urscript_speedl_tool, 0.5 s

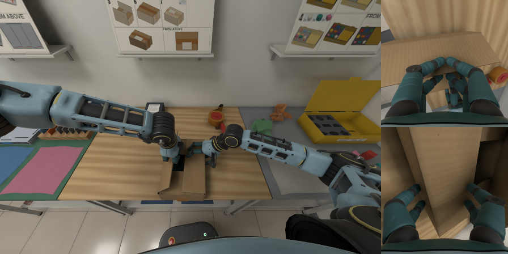R 36 553 298, -53 84 9, -83 -54 13, 83, tips 18 -50 130, 19 49 131, -19 49 131, -19 -48 131. L -68 474 268, 3 98 21, 16 -21 96, 0, tips 19 10 131, 19 -6 130, -19 -10 131, -19 11 131. Base. Head -9 49. Camera 645, 0 75 66, 100 0 0

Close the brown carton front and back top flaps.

speedl(in_tool([0.000, 0.000, 0.000, 0.00, 0.00, 0.00]), a=5) # right
rq_move(100) # right
set_thumb([0.000, 0.005, 0.001]) # right
set_index([0.000, -0.002, -0.001]) # right
set_middle([0.000, 0.000, 0.000]) # right
set_ring([0.000, 0.000, 0.000]) # right
speedl(in_tool([-0.004, -0.005, 0.002, 0.00, 0.00, 0.00]), a=5) # left
rq_move(229) # left
set_thumb([0.000, 0.000, 0.002]) # left
set_index([0.000, -0.008, 0.003]) # left
set_middle([0.000, 0.000, 0.000]) # left
set_ring([0.000, 0.000, 0.000]) # left
set_base([0.000, 0.000, 0.000])
set_head([0.00, 0.00])
